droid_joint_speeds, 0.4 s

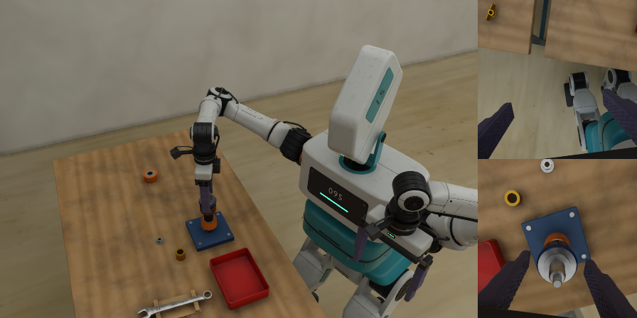R joints 126 72 -103 119 -70 104 -89, 351 -329 157, 0 0 -100, -68 -73 1, 78. L joints -2 133 44 115 -34 98 -132, 279 247 300, 0 0 -100, 0 -100 0, 128. Torso joints 274. Base. Camera 924 501 1129, -50 -59 -63, -76 65 0

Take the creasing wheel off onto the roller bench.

[-0.01, 0.00, 0.00, 0.00, -0.01, -0.01, 0.00, 0.64, 0.00, 0.00, 0.00, 0.00, 0.00, 0.00, 0.00, 0.00, 0.000, 0.000, 0.000, 0.000]
